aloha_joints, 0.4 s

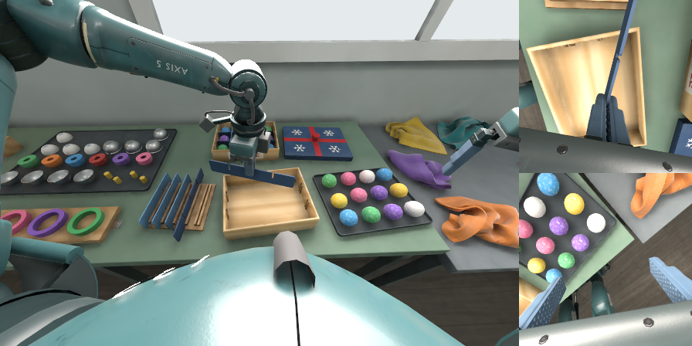R joints 120 79 -102 112 -78 104 -126, 372 -384 213, -1 0 -100, -35 -94 0, 110. L joints 118 25 -116 108 -68 71 -24, 405 77 135, -1 1 -100, 99 -12 -1, 2. Torso joints 414. Base. Head 8 48. Camera 107 11 460, 66 9 -74, 14 -99 0
[2.061, 0.434, -2.030, 1.885, -1.193, 1.242, -0.410, 0.02, 2.093, 1.373, -1.783, 1.949, -1.359, 1.819, -2.197, 1.00, 0.414, 0.000, 0.000, 0.000, 0.140, 0.837]

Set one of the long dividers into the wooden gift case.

[2.054, 0.303, -2.034, 1.773, -1.143, 1.216, -0.028, 0.00, 2.093, 1.373, -1.783, 1.949, -1.358, 1.820, -2.196, 1.00, 0.414, 0.000, 0.000, 0.000, 0.139, 0.836]
